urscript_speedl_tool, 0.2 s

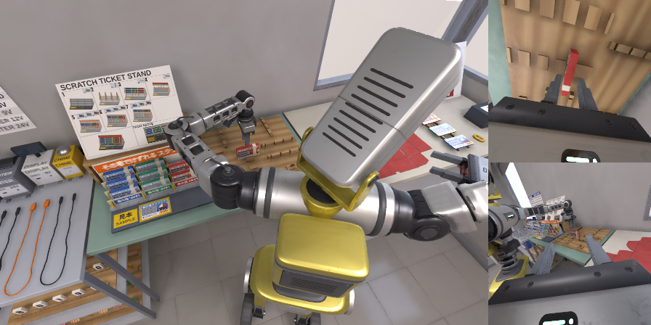R 560 557 474, -87 0 49, 49 0 87, 60. L -17 733 782, -1 100 0, -31 0 95, 31. Base. Camera 852, -2 75 66, 100 3 0

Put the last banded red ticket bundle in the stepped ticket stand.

speedl(in_tool([0.000, 0.000, 0.000, 0.00, 0.00, 0.00]), a=5) # right
rq_move(115) # right
speedl(in_tool([-0.013, 0.005, 0.010, 0.00, 0.00, 0.00]), a=5) # left
rq_move(184) # left
set_base([0.000, 0.000, 0.00])
